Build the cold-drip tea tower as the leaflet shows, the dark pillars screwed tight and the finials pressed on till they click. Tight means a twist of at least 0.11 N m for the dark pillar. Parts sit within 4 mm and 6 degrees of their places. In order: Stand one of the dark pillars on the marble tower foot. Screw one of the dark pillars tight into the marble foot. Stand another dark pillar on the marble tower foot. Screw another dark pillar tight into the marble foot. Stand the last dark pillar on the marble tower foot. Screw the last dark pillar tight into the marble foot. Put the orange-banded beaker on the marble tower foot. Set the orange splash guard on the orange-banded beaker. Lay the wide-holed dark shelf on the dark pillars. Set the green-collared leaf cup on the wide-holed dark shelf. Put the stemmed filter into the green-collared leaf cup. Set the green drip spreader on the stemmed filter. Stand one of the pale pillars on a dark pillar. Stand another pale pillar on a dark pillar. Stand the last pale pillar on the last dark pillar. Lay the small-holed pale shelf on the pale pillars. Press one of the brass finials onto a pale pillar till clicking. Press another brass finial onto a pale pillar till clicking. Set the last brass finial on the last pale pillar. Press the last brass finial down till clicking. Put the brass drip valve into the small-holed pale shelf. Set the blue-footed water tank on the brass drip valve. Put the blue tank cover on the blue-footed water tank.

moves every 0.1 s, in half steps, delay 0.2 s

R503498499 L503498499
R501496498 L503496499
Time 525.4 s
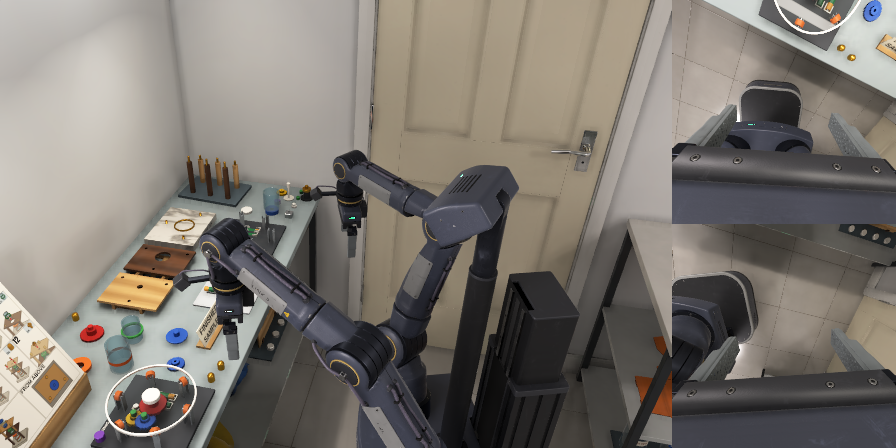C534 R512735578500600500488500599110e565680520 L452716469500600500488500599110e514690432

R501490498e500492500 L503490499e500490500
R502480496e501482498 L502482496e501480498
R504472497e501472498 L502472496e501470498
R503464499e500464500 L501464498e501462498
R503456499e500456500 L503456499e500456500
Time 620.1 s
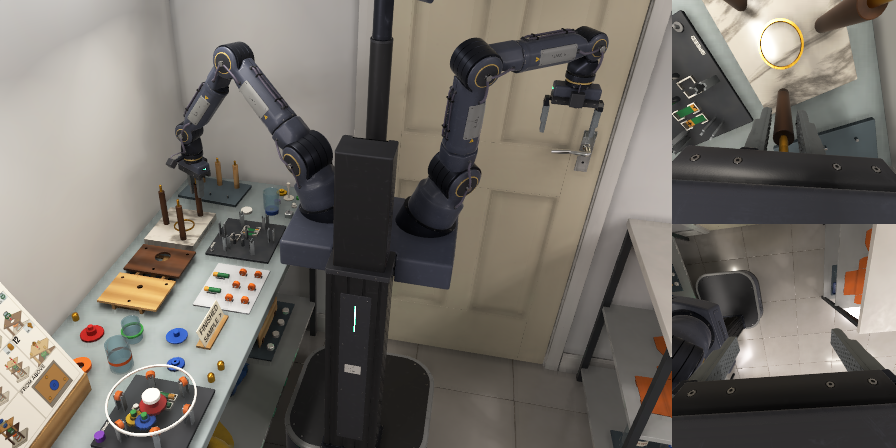C534 R652665606500600500597500478110e580610576 L388761681500600501425499566029e431639663

L501500498500386500500
L500498500500394500500e516508526
L502498501500434500500
hold
L501500498
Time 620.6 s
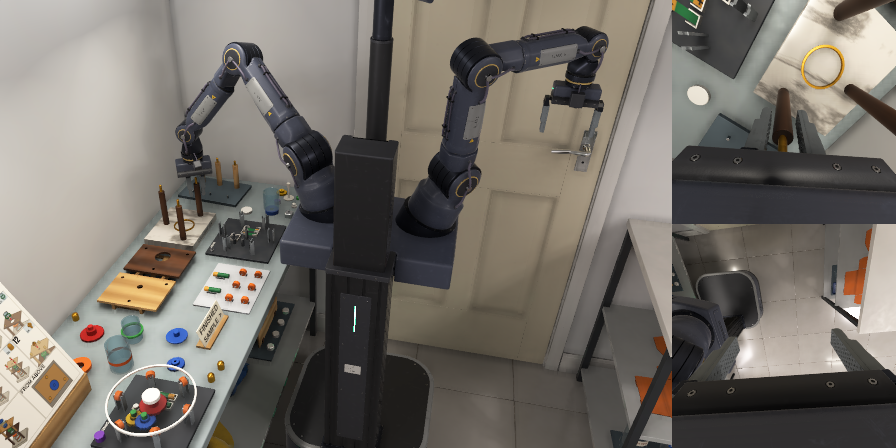C534 R652665606500600500597500478110e580610576 L388761681500600501407500463029e436641670

L501500498500500500471
hold
L501498498
hold
hold
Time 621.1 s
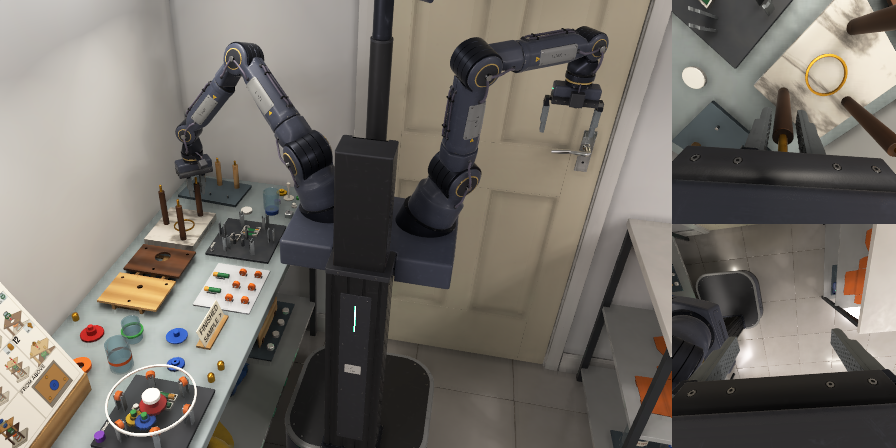C534 R652665606500600500597500478110e580610576 L388761681500600501412500452029e437642671

hold
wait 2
L499500497500516500500
L499500497500538500500
L499500497500568500500
L499500497499594502500
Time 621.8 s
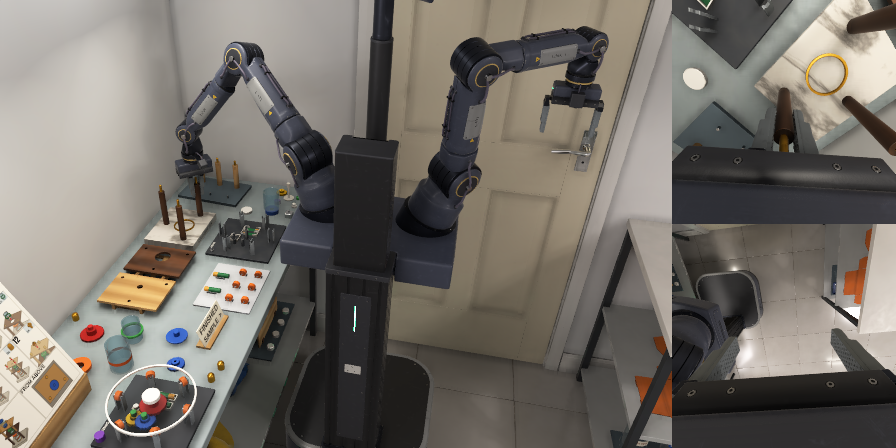C534 R652665606500600500597500478110e580610576 L388761681500600501410500456019e436641671

L499500497499610502500
L499500497499610502500
L499500497499610502500
L499500497499610502500
L499500497499610502500
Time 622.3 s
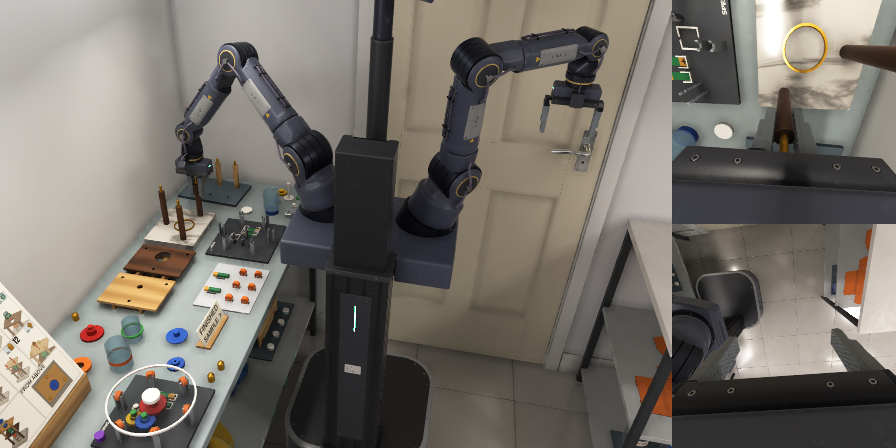C534 R652665606500600500597500478110e580610576 L389761681500600501406500534019e433640665

L499500497499612502500e479498467
L499500497501610503500
L498500499502608501500
L498500499502608501500
L498500499501610503500
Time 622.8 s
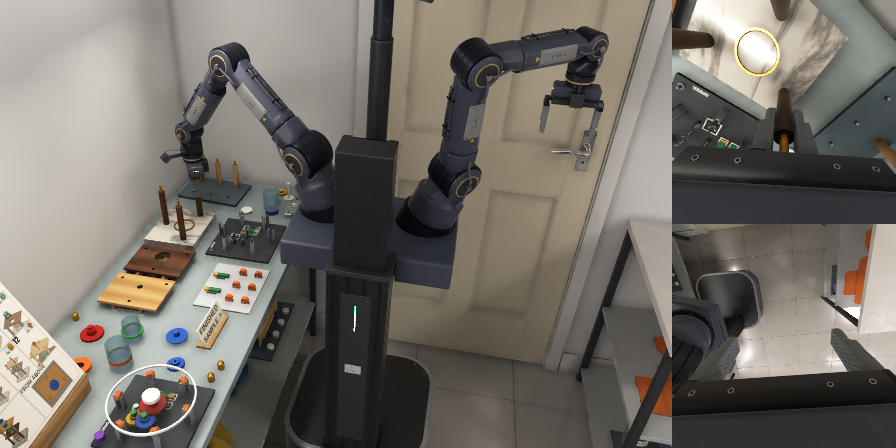C534 R652665606500600500597500478110e580610576 L389761681500600500468500595019e428639657

L498500499501612503500
L498500499502610501500
L498500499502610501500
L498500499502608501500
L498500499502608501500
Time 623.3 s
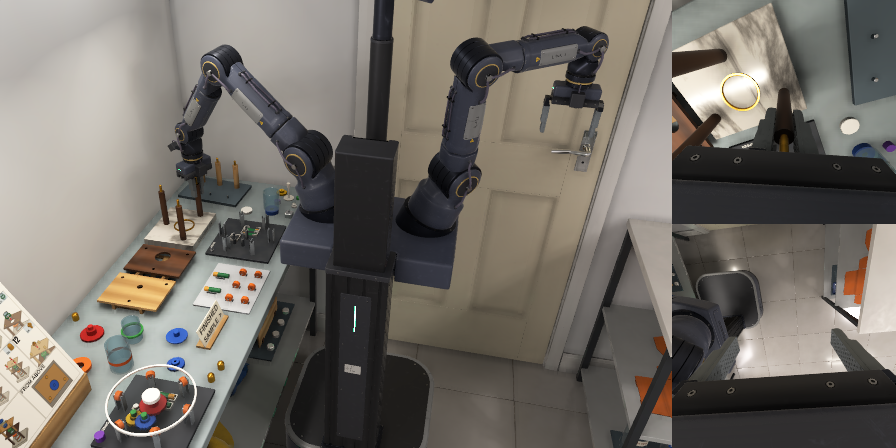C534 R652665606500600500597500478110e580610576 L389761681500600500569500572019e424640651

L498500499502610501500
L498500499502610501500
L498500499502608501500
L498500499502612501500e482510469
L498500499502612501500
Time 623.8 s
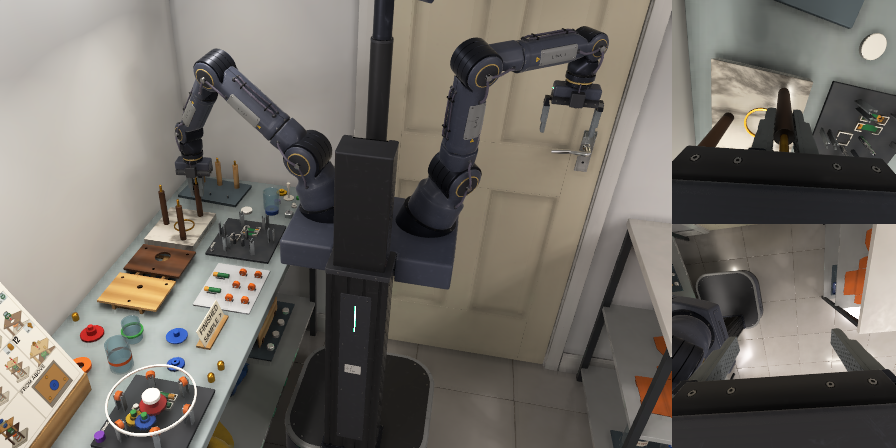C534 R652665606500600500597500478110e580610576 L388761681500600500600500492019e420641645

L498500499502608501500
L498500499502608501500
L498500499502608501500
L499498497502602501510
L499498497502564501500
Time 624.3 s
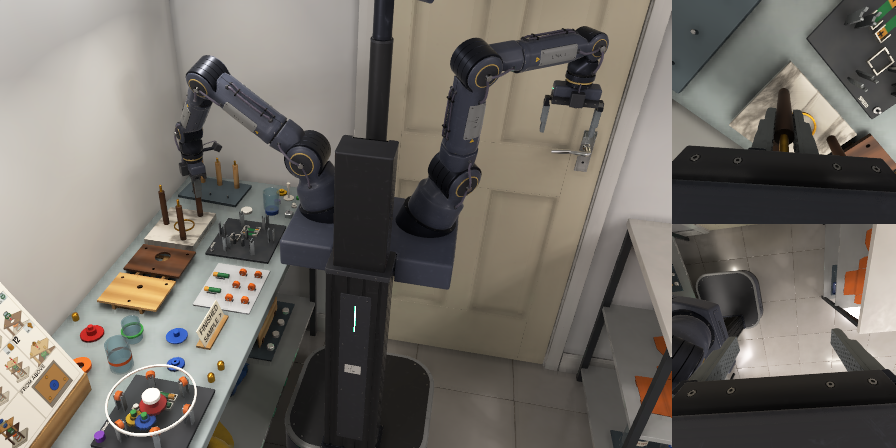C534 R652665606500600500597500478110e580610576 L388761681500600500539500408019e416644638

L499498497502526501500
hold
L502500501500492500500
L502500501500454500500
L502500501500414500500e508492515
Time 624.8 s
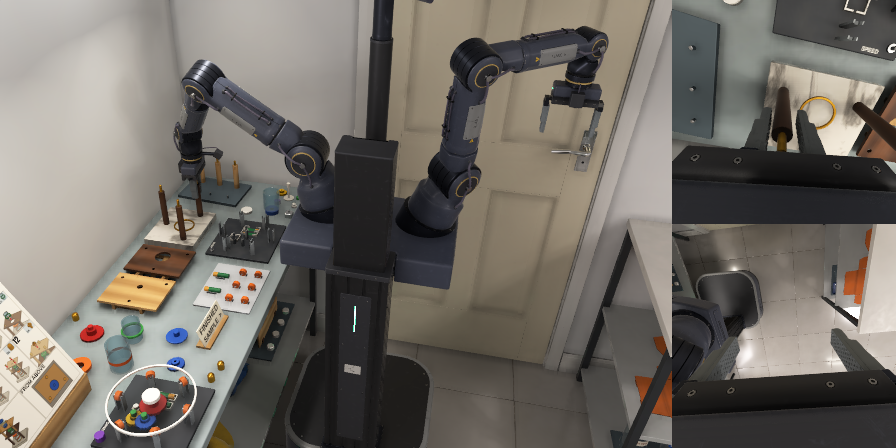C534 R652665606500600500597500478110e580610576 L388761681500600501490501400029e414645634

L503498499500394500500
L503498499500386500500
L502498501500384500500
L503498499501388498500
L501498498501386498500
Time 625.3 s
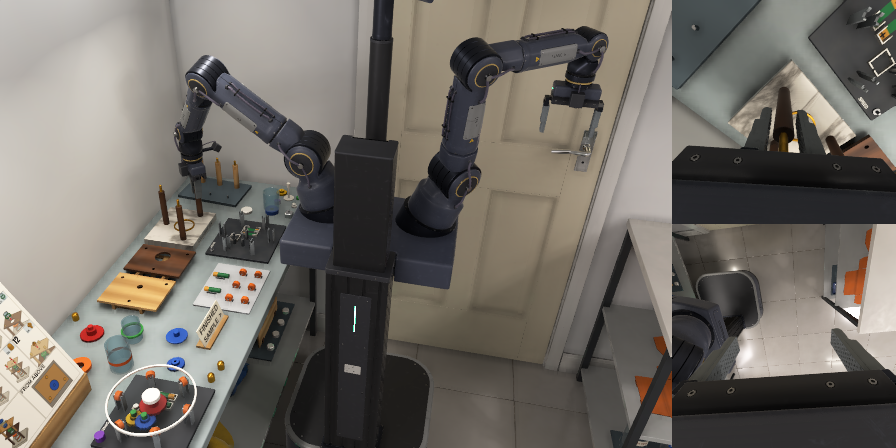C534 R652665605500600500597500478110e580610576 L388761681500600501559501419029e417643639

L501498498500388500500
L502498501500388500500
L502498501500388500500
L501500498500388500500
L501500498501388498500e511498522
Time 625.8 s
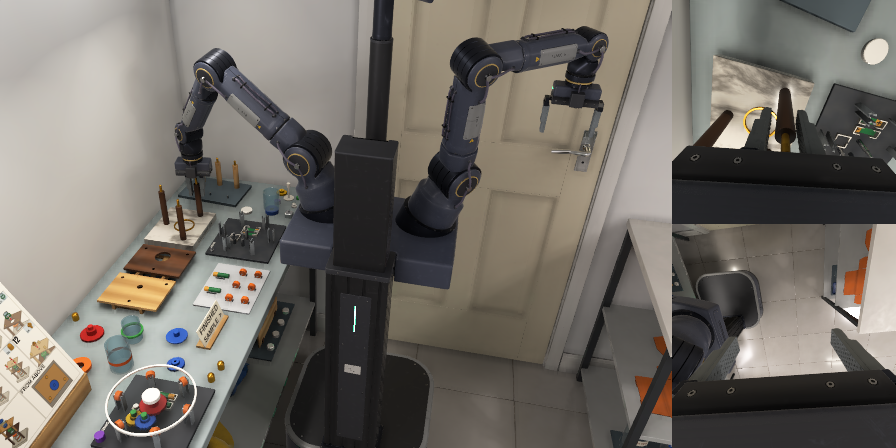C534 R652665606500600500597500478110e580610576 L388761681500600501600500507029e421640646

L501498498501388498500
L500498500500388500500
L502498501500388500500
L503498499501386498500
L501498498501386498500
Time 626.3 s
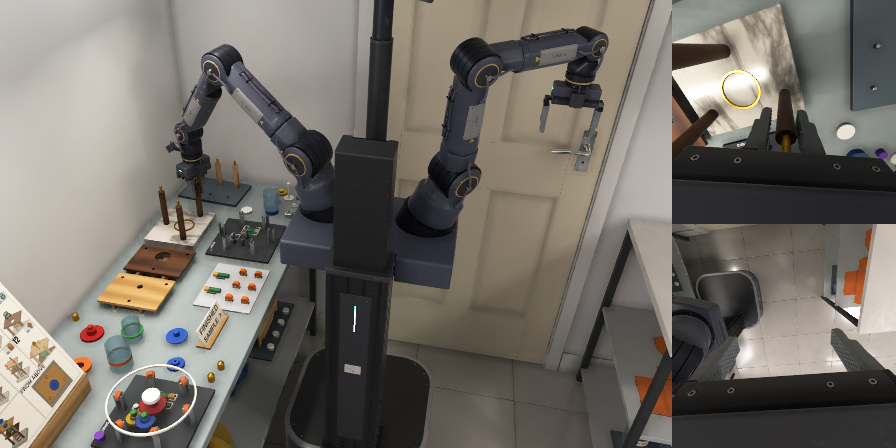C534 R652665605500600500597500478110e580610576 L388761681500600501547500588029e425639653

L501500498500386500500e513502522
L501500498500388500500
L501498498500388500500
L500498500501390498500
L502498501501386498500
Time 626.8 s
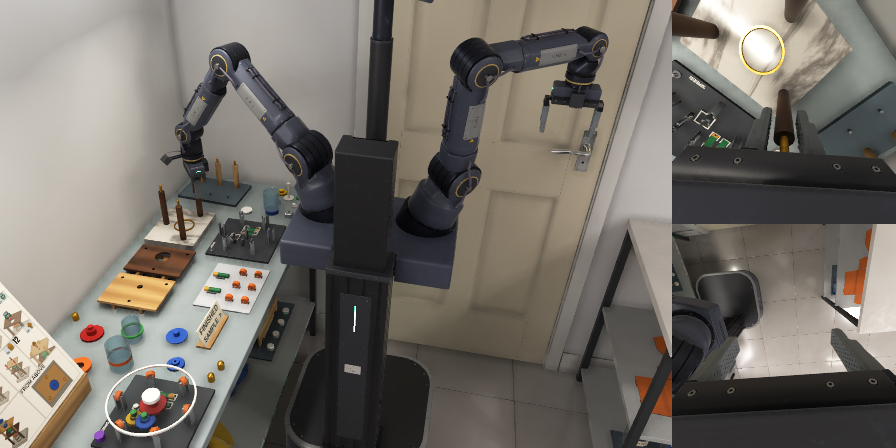C534 R652665606500600500597500478110e580610576 L388761681500600501448499585029e429639659

L501500498500388500500
L501500498500388500500
L501498498500386500500
L501498498500394500500
L503498499500432500500
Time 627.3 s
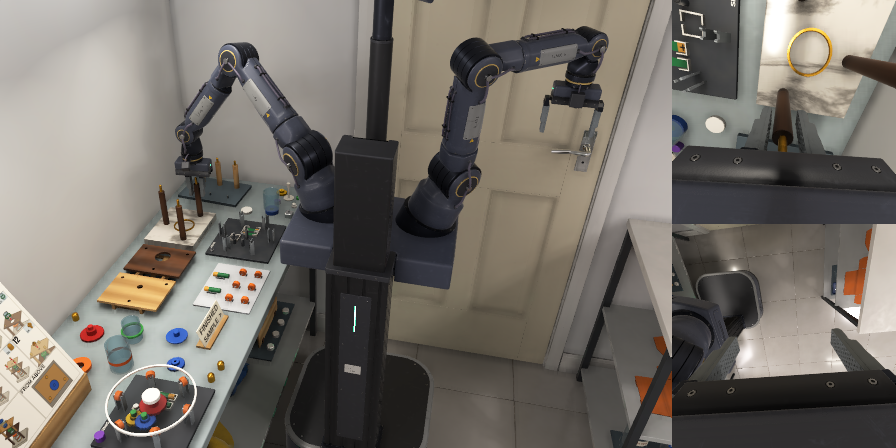C534 R652665606500600500597500478110e580610576 L388761681500600501400500501029e434641667

hold
hold
L501500498500502500471
hold
L500498500500500500500
hold
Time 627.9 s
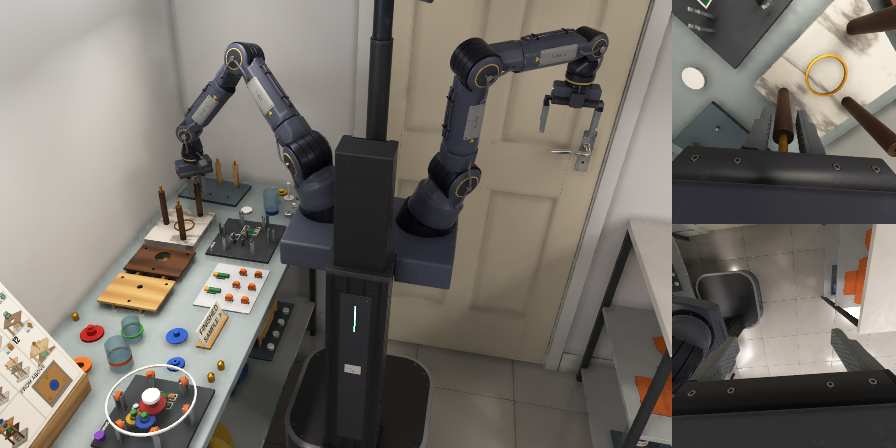C534 R652665606500600500597500478110e580610576 L388761681500600501412500453029e437642671

L501498498
hold
hold
hold
L499500497500516500500
L499502497500538500500
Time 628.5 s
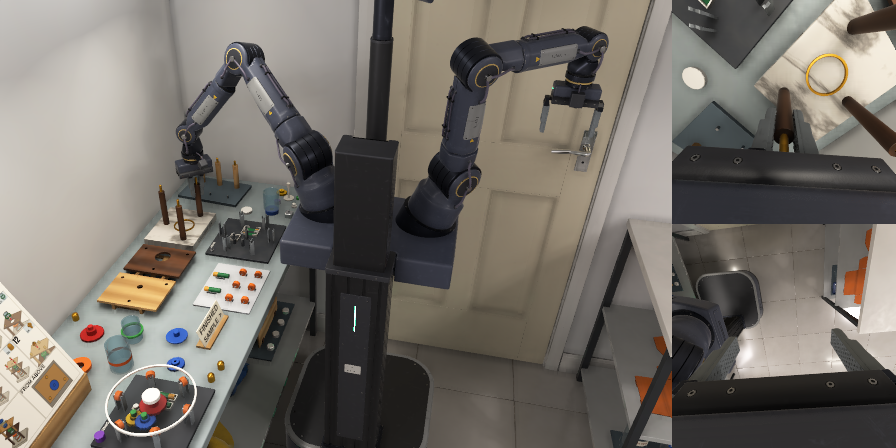C534 R652665606500600500597500478110e580610576 L388761681500600501412500453019e437642671

L499502497500568500500
L499502497500594500500e479492471
L499502497500606500500
L499502497499610502500
L499502497499612502500
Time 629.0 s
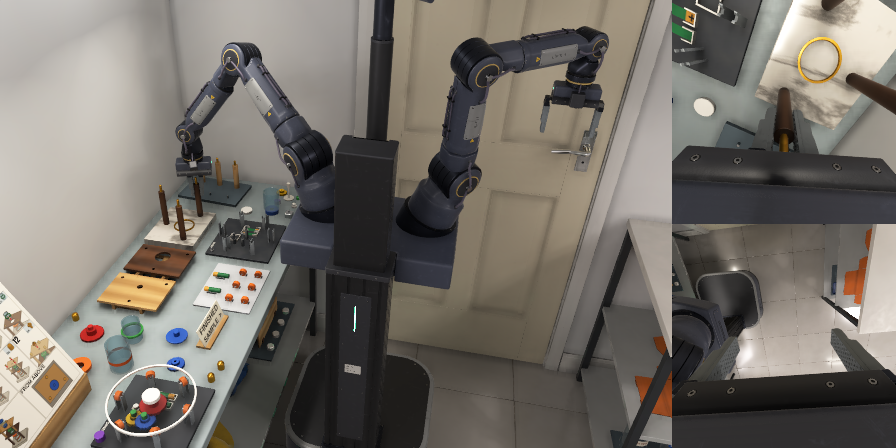C534 R652665606500600500597500478110e580610576 L388761681500600501400500496019e434641668

L499502497499612502500
L497502496499610502500
L497502496499612502500
L497502496501612503500
L496500498501612503500
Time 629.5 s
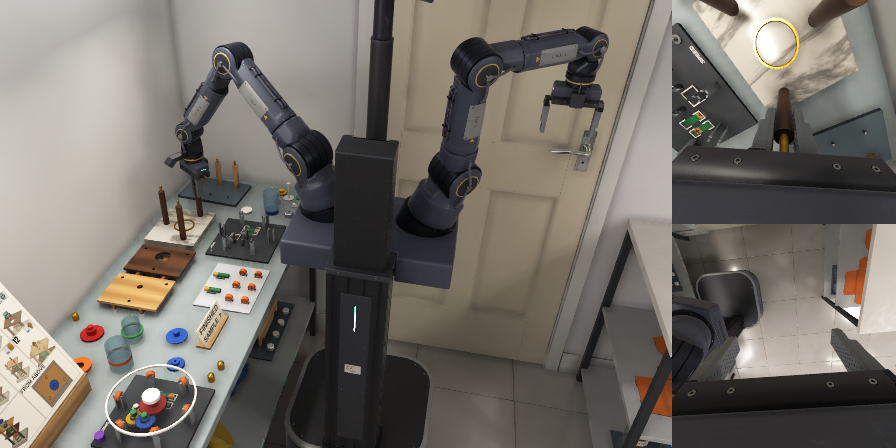C534 R652665606500600500597500478110e580610576 L389761681500600500441500580019e430639661

L498500499501610503500
L498500499501610503500e481502468
L498500499502612501500
L498500499502610501500
L498500499502612501500
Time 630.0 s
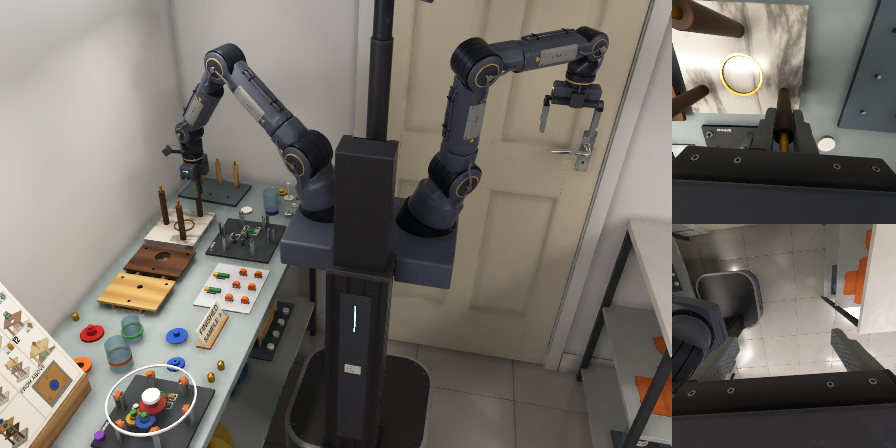C534 R652665606500600500597500478110e580610576 L389761681500600500536500593019e425639653

L498500499502612501500
L498500499502610501500
L498500499502608501500
L498500499502610501500
L498500499502610501500
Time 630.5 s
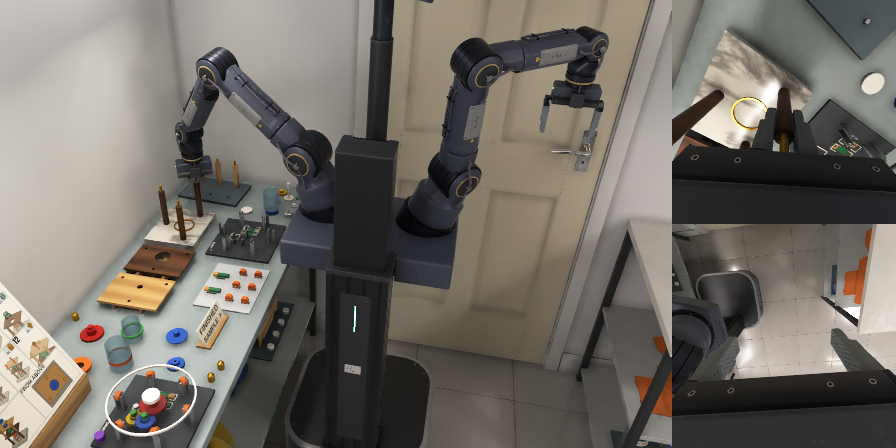C534 R652665606500600500597500478110e580610576 L389761681500600500598500522019e421640647

L500500500502610501500
L500500500502610501500e482512469
L500500500502608501500
L500500500502610501500
L500500500502610501500
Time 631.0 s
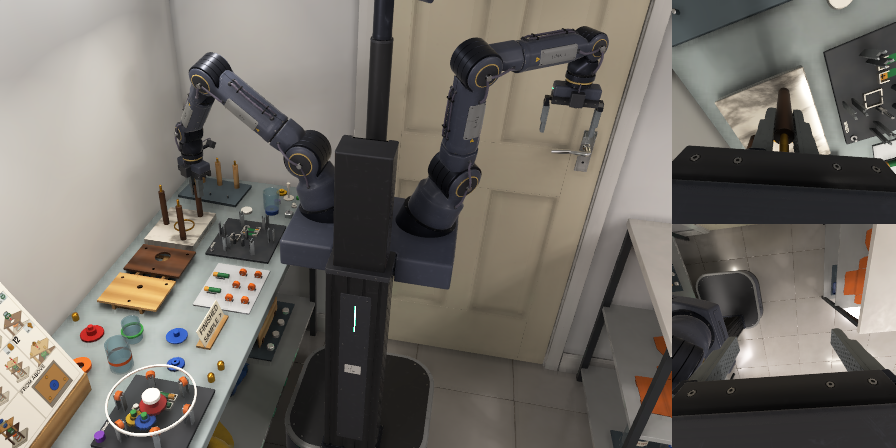C534 R652665606500600500597500478110e580610576 L388761681500600500572500430019e417643640

L501500498502602501510
L501500498502568501500
hold
hold
L502498501500492500500
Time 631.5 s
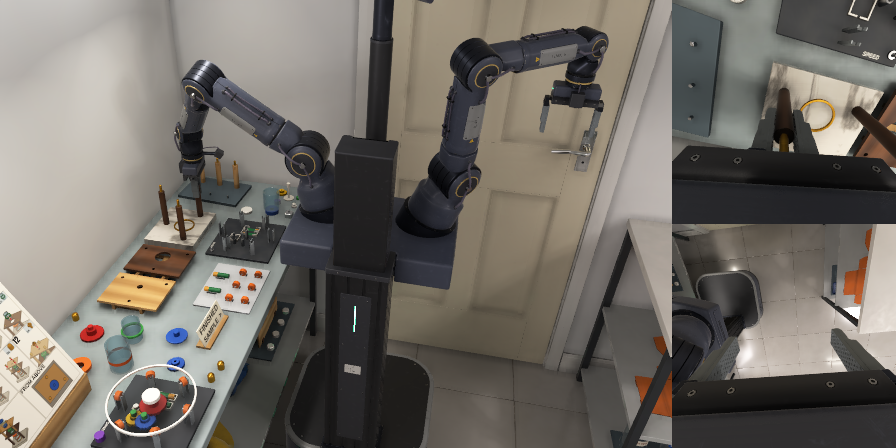C534 R652665606500600500597500478110e580610576 L388762681500600500492500400022e414645634

L500498500500454500500
L500498500500414500500
L502498501500392500500
L503498499500388500500
L501498498500386500500e511490522
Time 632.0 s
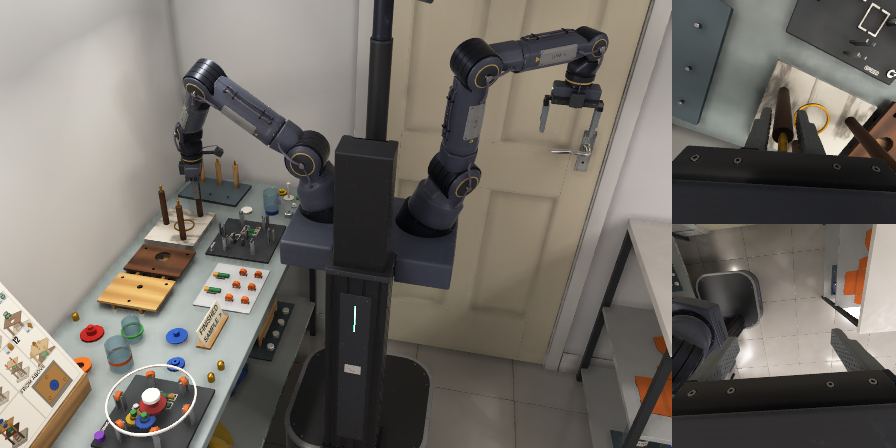C534 R652665605500600500597500478110e580610576 L388762681500600500522500402029e415644636

L501498498501386498500
L500498500500386500500
L502500501500388500500
L502498501500386500500
L501498498500390500500
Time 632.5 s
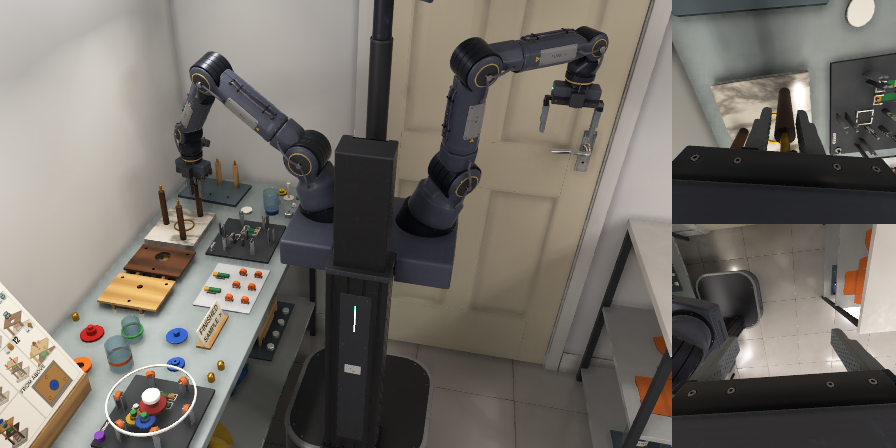C534 R652665605500600500597500478110e580610576 L388762681500600501594500467029e419642643

L501498498500390500500
L503500499501386498500
L503500499501388498500
L501498498500386500500e513498522
L501498498500388500500
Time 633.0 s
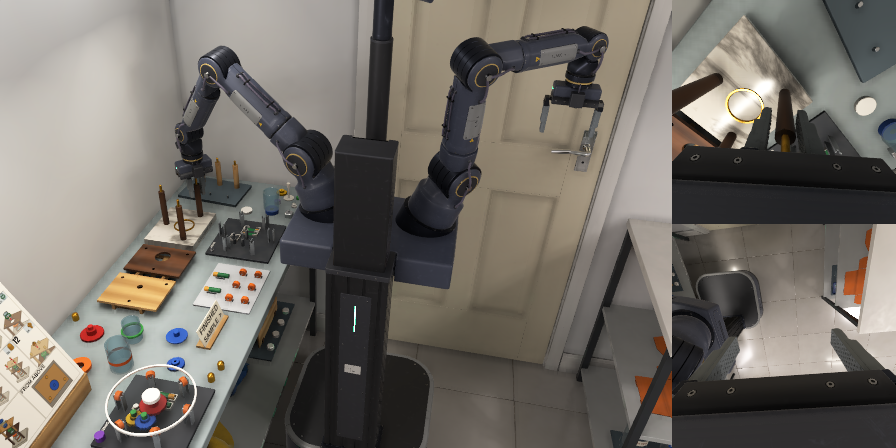C534 R652665606500600500597500478110e580610576 L388762681500600501578500563029e423640650

L501498498500388500500
L502500501501390498500
L502500501500390500500
L501498498500386500500
L501498498500386500500
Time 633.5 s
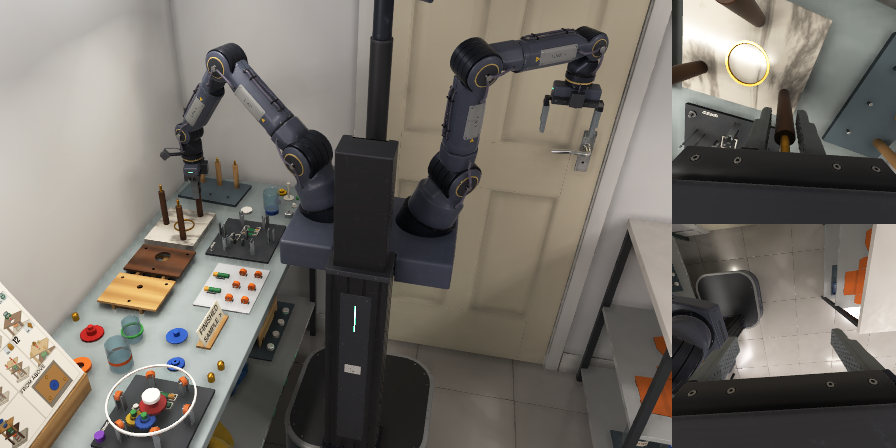C534 R652665606500600500597500478110e580610576 L388762681500600501487499599029e427639657

L501498498501388498500
L500498500500390500500
L501498498500390500500e515504523
L503500499500390500500
L501500498500388500500
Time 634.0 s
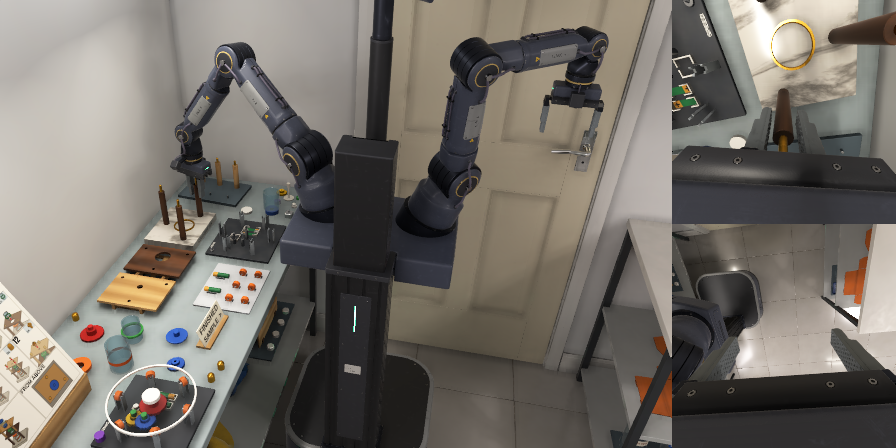C534 R652665606500600500597500478110e580610576 L388762681500600500408500540029e432640665

L500498500500396500500
L500498500500432500500
L501498498500474500500
hold
L501498498500500500471
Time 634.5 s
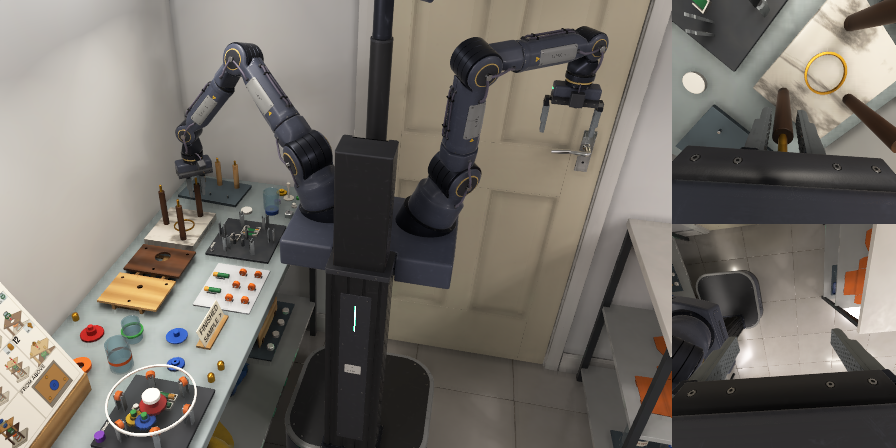C534 R652665606500600500597500478110e580610576 L388762681500600500411500454029e436642671

hold
hold
hold
hold
hold
hold
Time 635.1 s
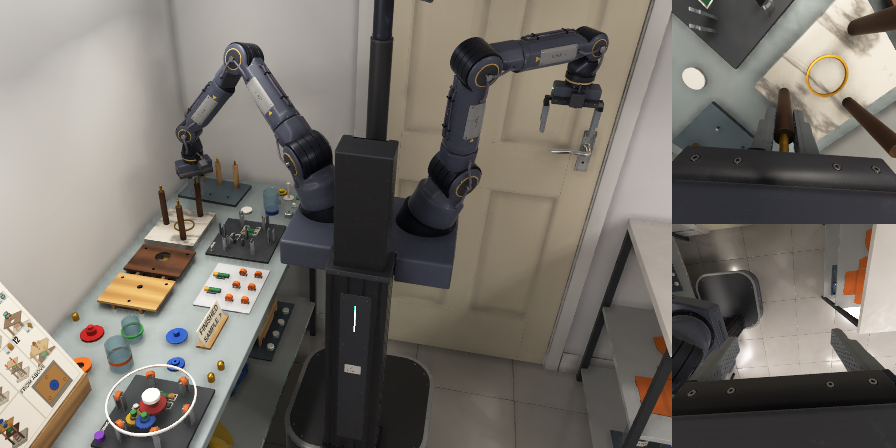C534 R652665606500600500597500478110e580610576 L388762681500600500412500452019e437642671

hold
L499500497502518501500
L499502497502538501500
L499502497500570500500
L499502497500594500500
L499502497502608501500
L499502497502610501500
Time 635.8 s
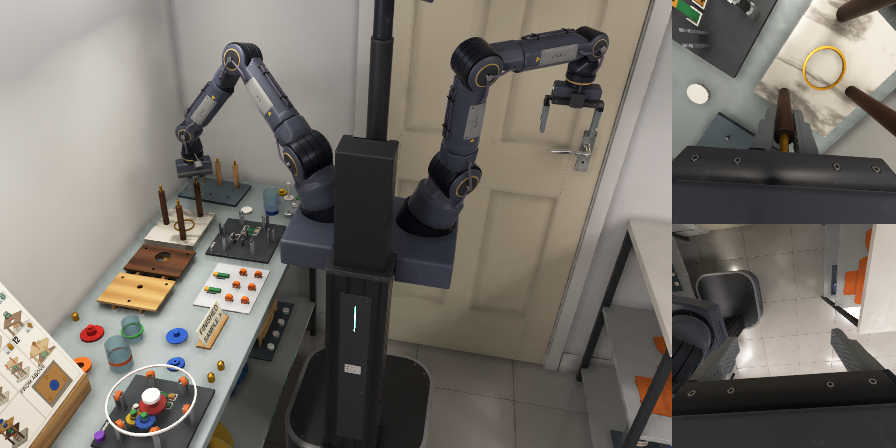C534 R652665606500600500597500478110e580610576 L388762681500600500403500476019e435641669

L499502497500610500500
L499502497502612501500
L499502497502612501500e478496464
L499502497499610502500
L499502497501610503500
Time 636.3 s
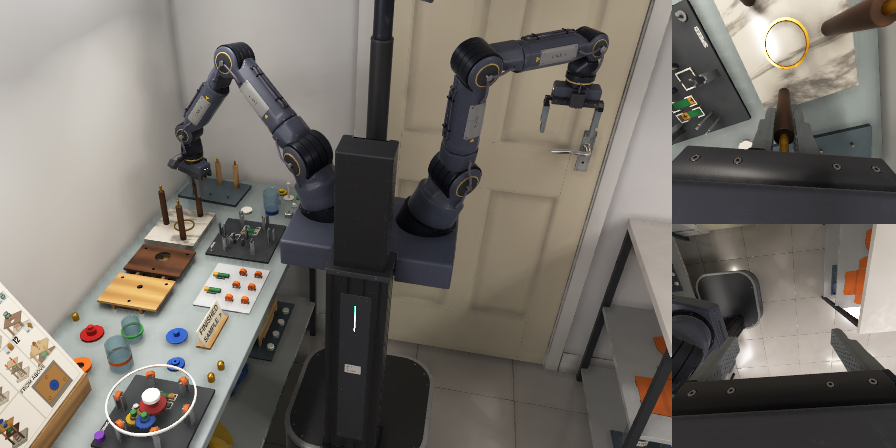C534 R652665606500600500597500478110e580610576 L389762681500600501427500568019e431640662

L498502499502612501500
L498500499500610500500
L498500499501610503500
L498500499502614501500
L498500499502614501500
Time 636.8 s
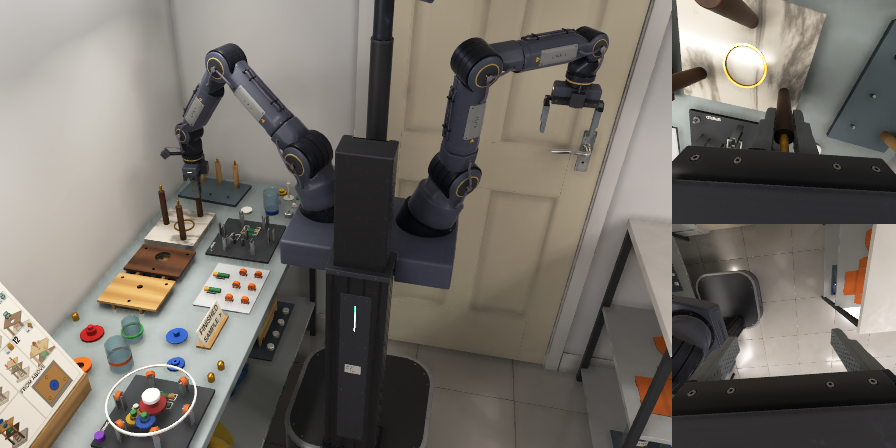C534 R652665606500600500597500478110e580610576 L389762681500600500515500599019e426640655

L498500499502612501500
L498500499502612501500e481506468
L498500499502612501500
L498500499502608501500
L498500499502608501500
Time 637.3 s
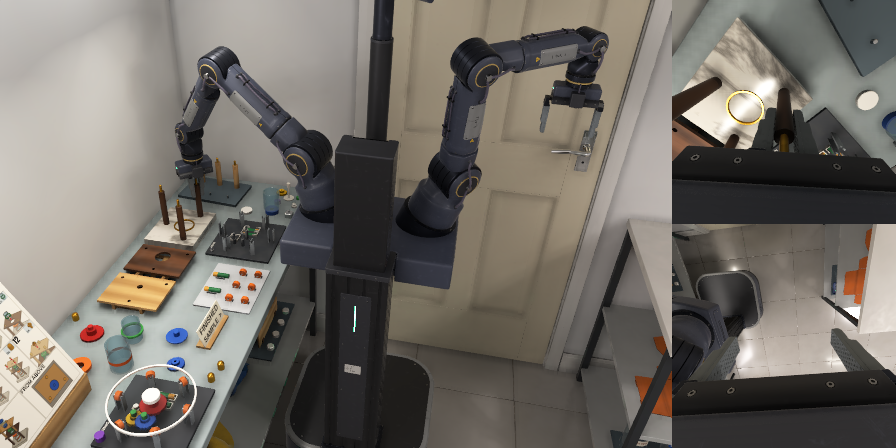C534 R652665606500600500597500478110e580610576 L389762681500600500592500540019e422640648

L498500499502612501500
L498500499502610501500
L498500499502608501500
L498500499502610501500e482512469
L498500499502610501500
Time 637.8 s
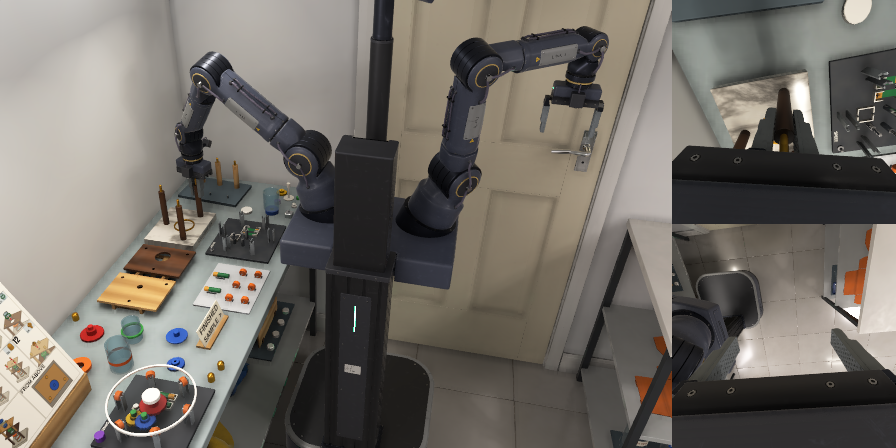C534 R652665606500600500597500478110e580610576 L388762681500600500584500445019e418642642

L499500497502610501500
L501500498501604503500
L503500499502568501500
L504500497500528500500
hold
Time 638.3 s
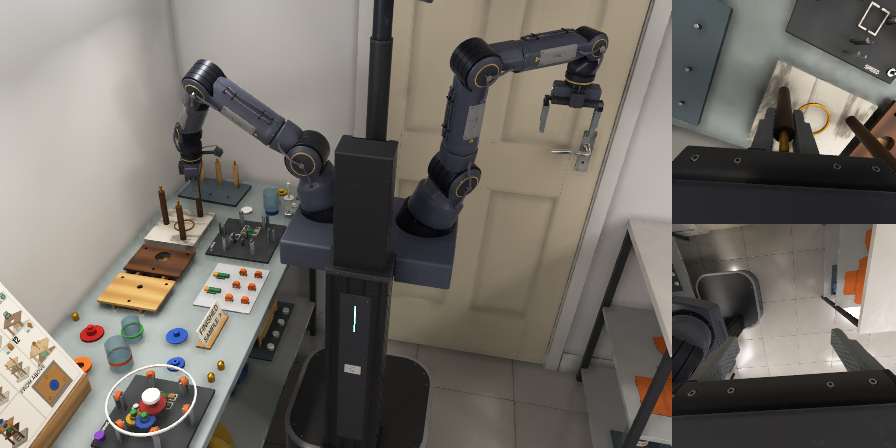C534 R652665606500600500597500478110e580610576 L388762681500600500503500400020e414645635

hold
L504500497500502500512
hold
hold
hold
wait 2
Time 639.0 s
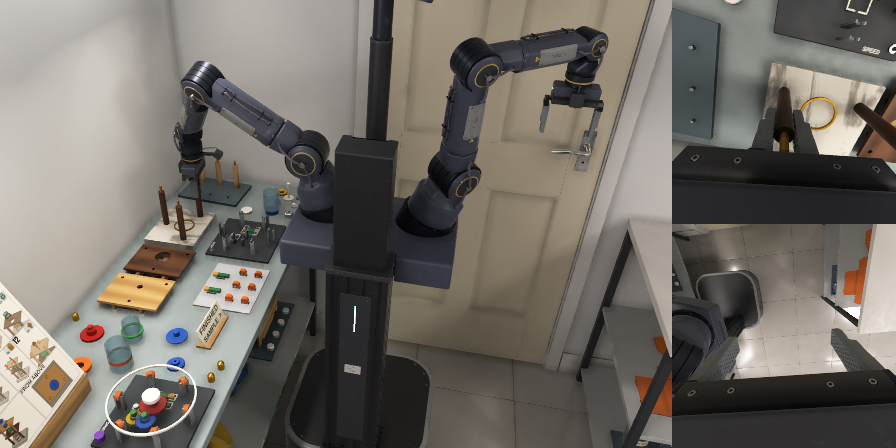C534 R652665606500600500597500478110e580610576 L388762681500600500491500400020e414646634

R500500500 L502496501
R495500511 L502488501
R485500524 L500474500
R472500542 L501456498
R459500558 L501442498
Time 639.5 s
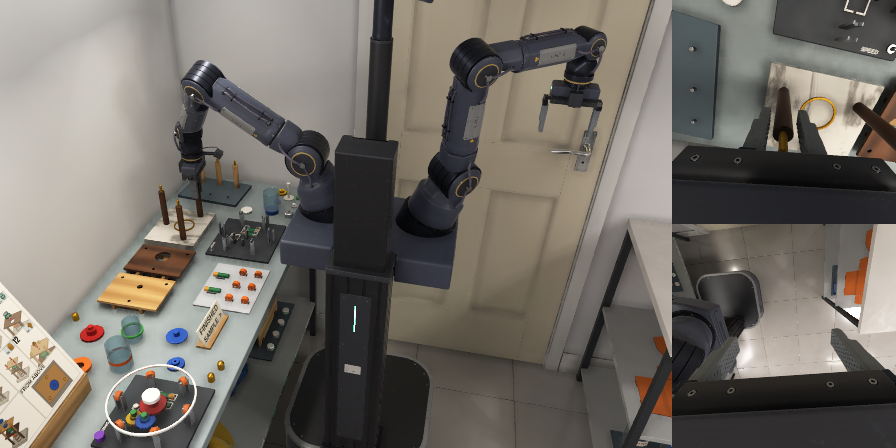C534 R651665607500600500597500478110e580610576 L388761681500600500490500400031e414645634

R453500570 L501438498
R451500574 L498434499500496500500
R450502571 L489426495500488496500
R452502567 L480422490501482494540e520474479
R465500552 L480444487499482493540
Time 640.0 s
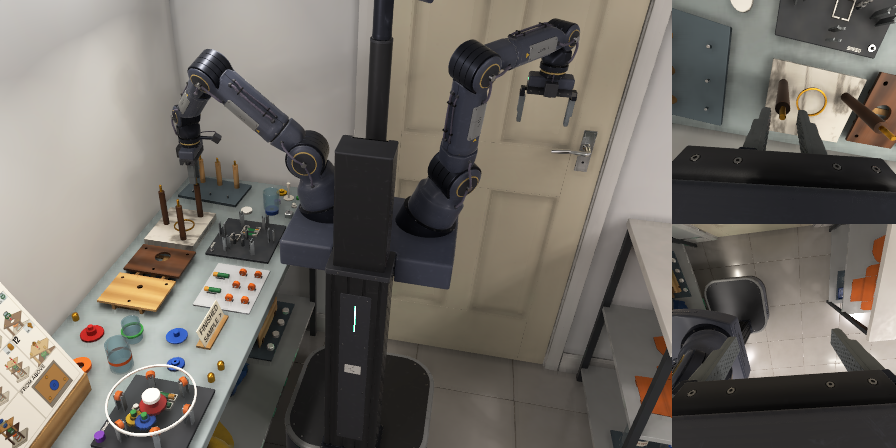C534 R639665624500600499597500478110e579611574 L388745681500600500492500400031e420637631

R479500532 L484470492501484494540
R490500515 L491488495500490496540
L497496496501496498538
L501500498500500500500
hold
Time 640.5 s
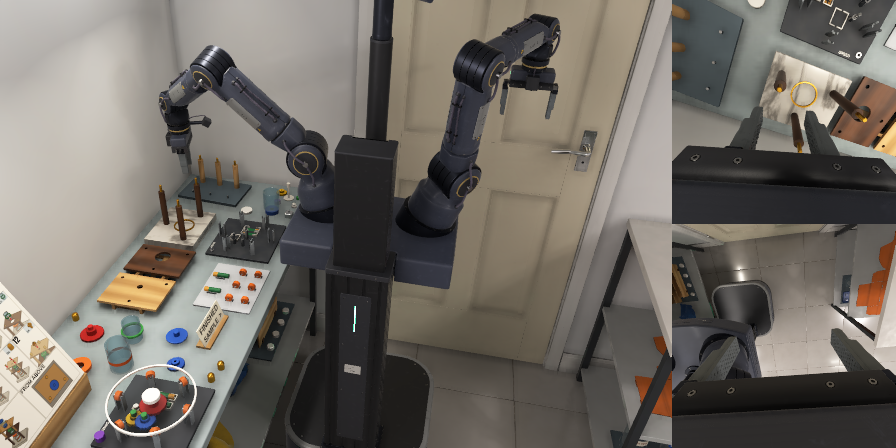C534 R632665634500600500597500478110e581610575 L383735679505600501505501400057e423633628

hold
hold
hold
R503500499
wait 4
R504500497
hold
hold
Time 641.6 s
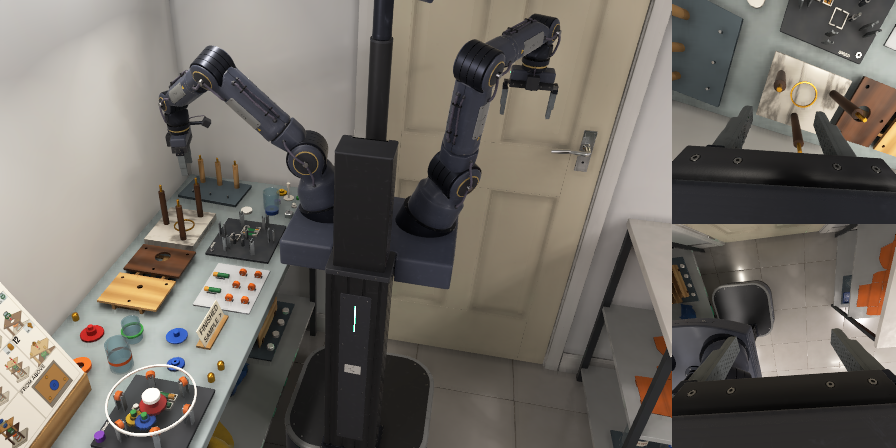C534 R632665634500600500597500478110e582610575 L383735679505600501505501400073e422633628

hold
B498499504
B493496516
B487492534
B481488550
B476484561
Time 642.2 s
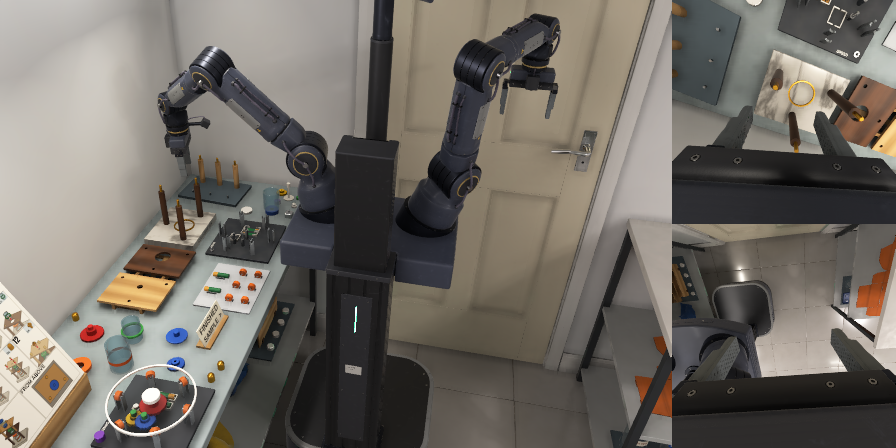C534 R632665635500600500598500479110e582610574 L382735675505600501507501400073e422633625

B474482567
B475483567
B477485562
B481488549
B487492534
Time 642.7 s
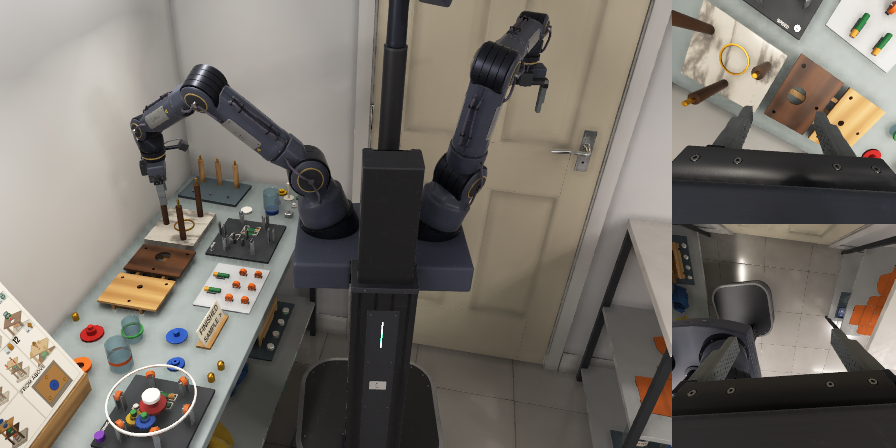C534 R628665641500600500600500498110e591610573 L375735634505600502525501403073e424633588

B493496517
B495500512
B492501522
B485501541
B479501556
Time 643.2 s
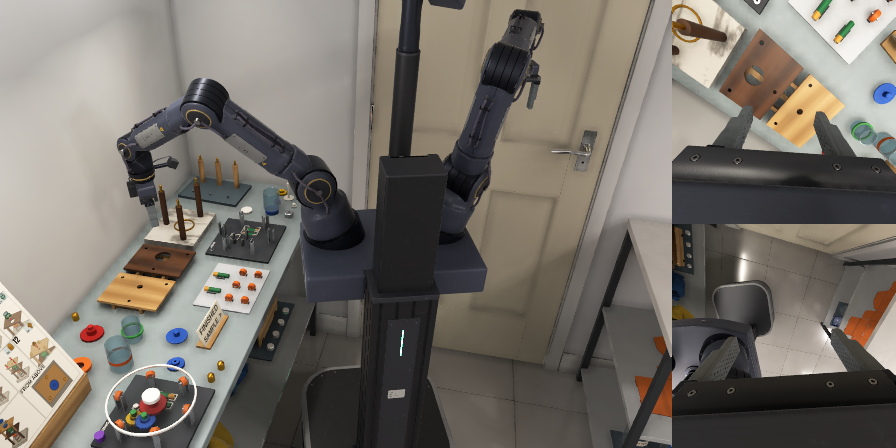C534 R624665646500600500599500512110e595610573 L374735604504600503538501408073e428633570

B475502564
B474502568
B476501564
B478501558
B484501544
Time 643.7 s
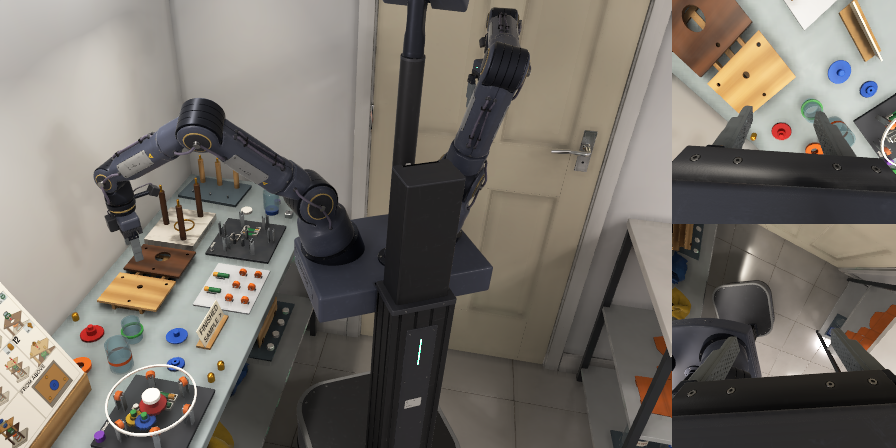C534 R611665650500600500596500529110e596610574 L372735565504600503554501416073e432633537

B490501526
hold
hold
hold
hold
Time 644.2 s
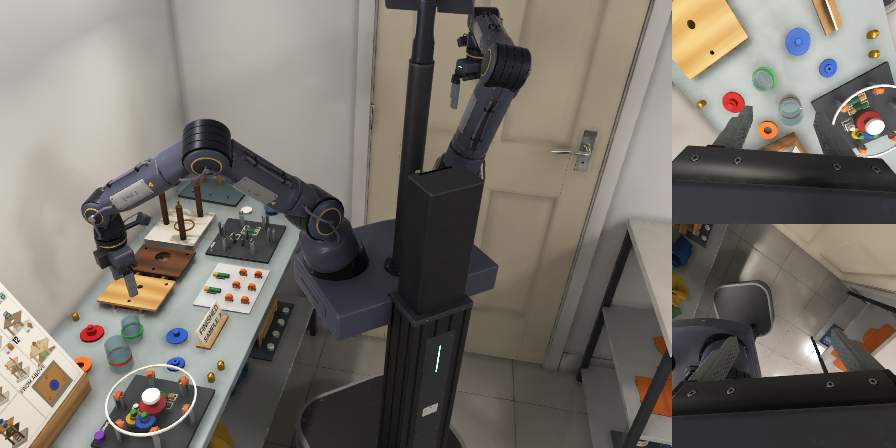C534 R599665651500600500590500544110e596610574 L377735530503600504567501425073e439633515

hold
L499510493501494498500
L496524487502488496500
L490542477505480496500
L487558469507474495500
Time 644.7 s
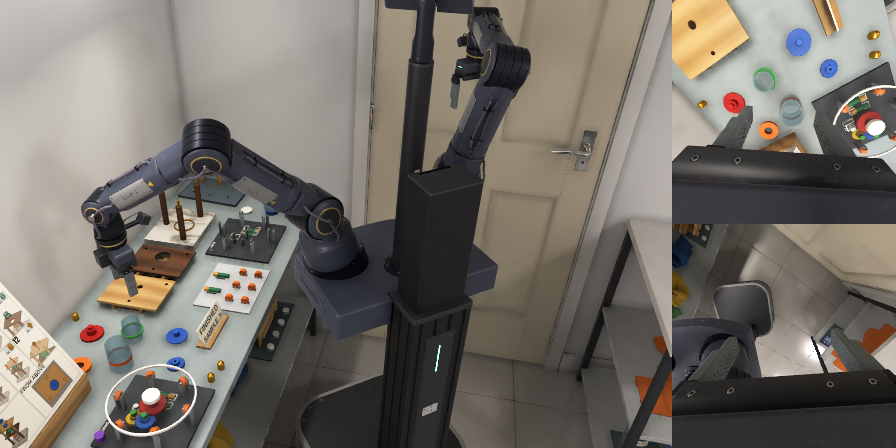C534 R599665652500600500590500544110e596610574 L376736530504600504568501426073e438634516

L483568462508468493500
L482570461509466491500
L482568464510468494500
L483564467509470496500
L487548473506476496500
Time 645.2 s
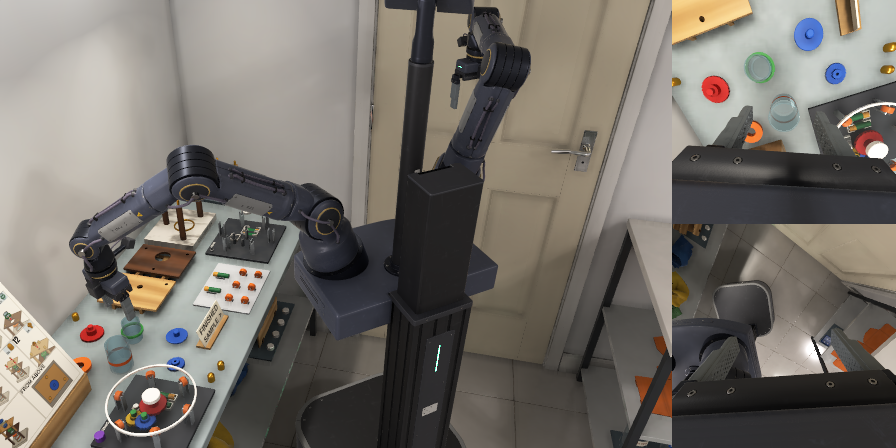C534 R599665652500600500590500544110e596610574 L372751522508599512583500445073e431647509

L493532483505484498500
L497514492502492501500
hold
hold
L502498501500500500500
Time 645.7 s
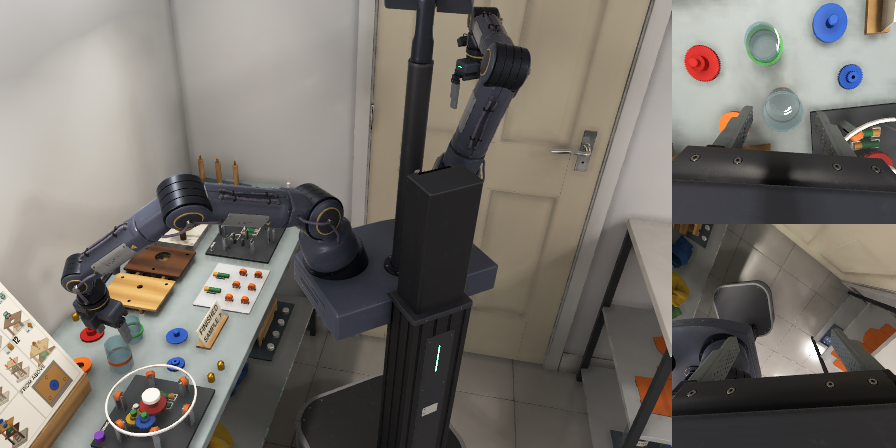C534 R599665652500600500590500544110e596610574 L369763516508598519592500461073e427658505

L502500501
L502508501
L502516501
L500532500
L500542500
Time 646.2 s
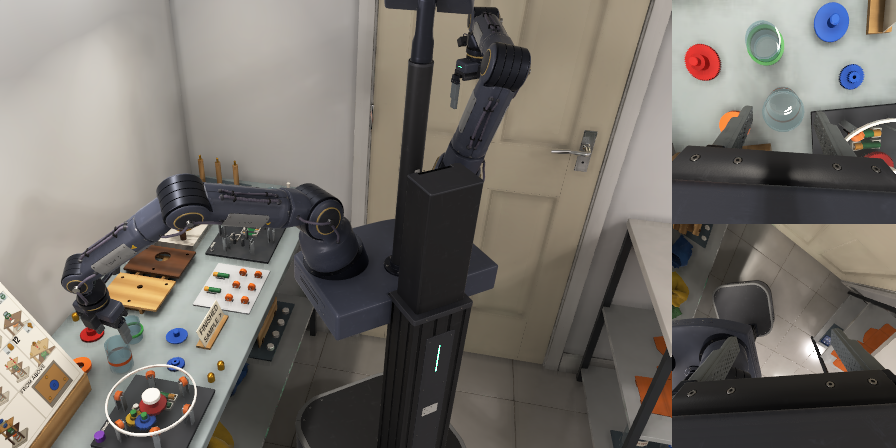C534 R599665652500600500590500544110e596610574 L369763516508598519592500461073e427659505

L502538501
L502524501
L502512501
hold
hold
